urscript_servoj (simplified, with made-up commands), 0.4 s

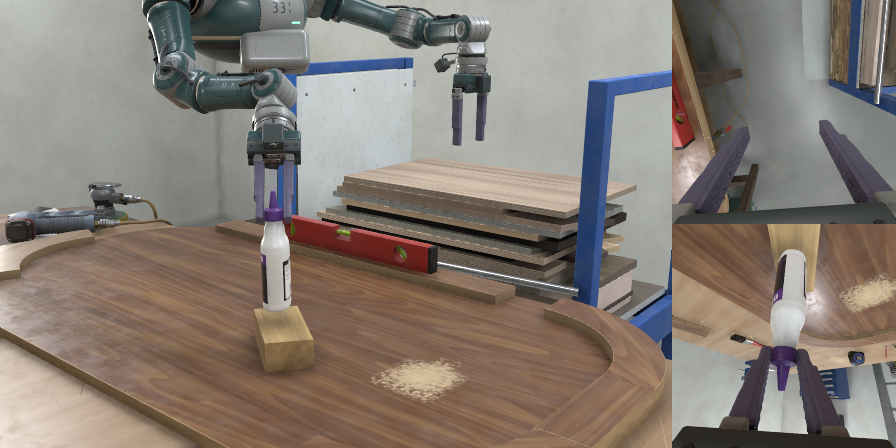R joints 37 26 -23 64 -4 -67 60, 507 -395 231, 49 -51 -71, 72 69 0, 29. L joints 60 47 -59 75 68 -93 23, 397 295 256, 0 0 -100, 0 100 0, 80. Torso joints 831. Camera 1313 -1159 500, -65 72 -25, 75 67 0
right: servoj([0.6489, 0.4463, -0.4046, 1.1105, -0.0709, -1.1764, 1.0484])
right: rq_move(164)
left: servoj([1.0460, 0.8127, -1.0228, 1.3133, 1.1915, -1.6175, 0.3927])
left: rq_move(0)
set_torso([0.831])

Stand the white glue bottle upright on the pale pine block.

right: servoj([0.6891, 0.3962, -0.4258, 0.9208, -0.1042, -1.0286, 1.0649])
right: rq_move(182)
left: servoj([1.0473, 0.8106, -1.0230, 1.3094, 1.1920, -1.6183, 0.3911])
